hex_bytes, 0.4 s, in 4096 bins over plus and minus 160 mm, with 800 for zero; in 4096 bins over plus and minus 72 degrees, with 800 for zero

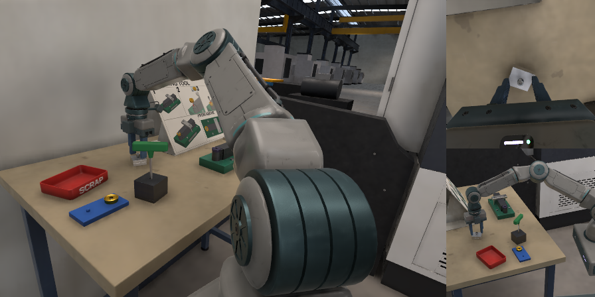R -266 300 771, -1 100 0, 84 1 -55, 44. Base. Camera 338, 2 32 95, 100 -8 0

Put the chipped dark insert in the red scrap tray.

80A80579C80080080094D800800800
